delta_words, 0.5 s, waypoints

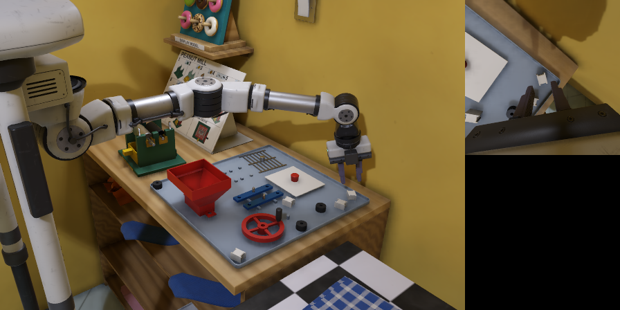R 338 617 1070, 21 97 11, 98 -21 -5, 34. Base. Camera 693, 0 46 89, 100 -1 0

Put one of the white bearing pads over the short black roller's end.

R right 9 down 48 away 5 tipaway 0 B500500500
